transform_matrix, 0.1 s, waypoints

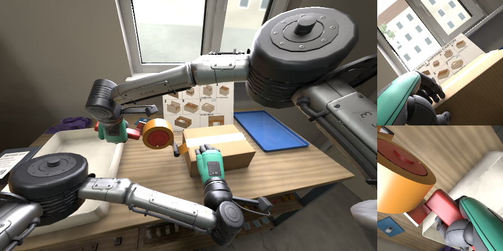R 590 129 177, 91 11 -39, -40 18 -90, 0, tips 23 67 106, 22 70 126, 5 31 80, -8 27 73, -17 26 78. L 445 -166 103, 68 -11 -72, -71 11 -69, 26, tips 15 -26 124, 21 -67 125, 4 -67 126, -12 -68 122, -28 -70 109. Base. Head -12 26. Camera 174 -19 470, 78 -19 -59, -21 -98 4
right matrix: 0.032 -0.404 0.914 0.590 -0.977 0.181 0.115 0.129 -0.212 -0.896 -0.389 0.177; gripper: 0.000; thumb: 0.023 0.067 0.106; index: 0.022 0.070 0.126; middle: 0.005 0.031 0.080; ring: -0.008 0.027 0.073; little: -0.017 0.026 0.078
left matrix: -0.156 -0.715 0.682 0.445 -0.988 0.114 -0.107 -0.166 -0.001 -0.690 -0.724 0.103; gripper: 0.026; thumb: 0.015 -0.026 0.124; index: 0.021 -0.067 0.125; middle: 0.004 -0.067 0.126; ring: -0.012 -0.068 0.122; little: -0.028 -0.070 0.109
base: 0.000 0.000 0.000
head: -0.211 0.449

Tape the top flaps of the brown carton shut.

right matrix: 0.027 -0.407 0.913 0.591 -0.981 0.162 0.102 0.127 -0.190 -0.899 -0.395 0.177; thumb: 0.025 0.078 0.096; index: 0.021 0.058 0.124; middle: 0.006 0.031 0.075; ring: -0.009 0.028 0.069; little: -0.012 0.025 0.074
left matrix: -0.160 -0.731 0.664 0.446 -0.987 0.120 -0.106 -0.166 -0.002 -0.672 -0.741 0.096; gripper: 0.024; middle: 0.004 -0.061 0.125; ring: -0.012 -0.069 0.122
